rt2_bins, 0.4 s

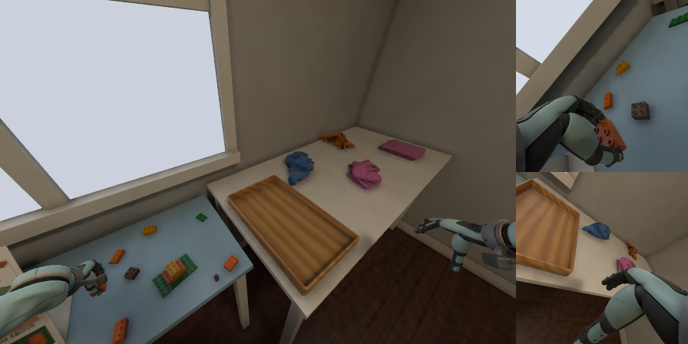R 378 -439 257, 0 0 -100, 100 0 0, 81, tips 13 -10 103, 18 89 104, 3 90 105. L 385 468 85, -1 0 -100, -84 -54 0, 42, tips 12 -9 105, 17 -63 105, 3 -64 105. Base. Head -1 28. Camera 147 -1 649, 82 -1 -58, -1 -100 0

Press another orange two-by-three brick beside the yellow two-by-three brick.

0 128 128 128 128 128 128 0 128 128 128 128 128 128 128 128 128 144 59 131 128 128 154 169 128 128 128 128 128 128 128 128 128 128 128 128 128 128
